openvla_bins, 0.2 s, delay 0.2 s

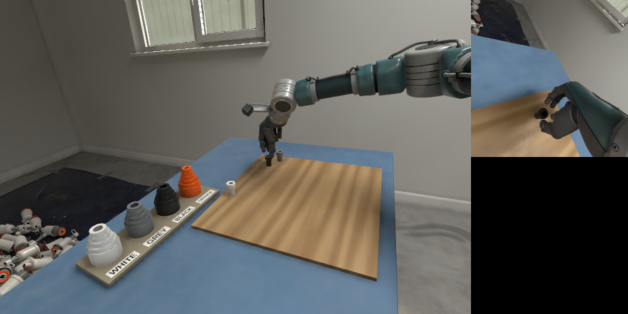R 110 -21 884, 8 91 40, -23 -37 90, 34, tips 15 22 124, 24 71 125, 6 71 125, -10 40 66, -21 39 60. Base. Camera 406, -9 -91 -40

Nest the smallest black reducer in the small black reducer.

128 131 129 128 128 128 55 128 132 128 128 125 128 128 125 128 128 128 128 128 128 128 128 128 128
